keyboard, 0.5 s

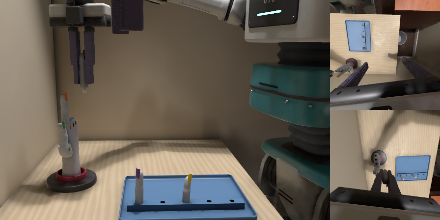R -189 81 773, 1 100 0, 99 -1 -14, 17. L -52 -26 450, 0 100 0, 22 0 -97, 128. Base. Camera 351, 0 20 98, 100 -1 0

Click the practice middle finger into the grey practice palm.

R> a41 f40 w13 q9 x17
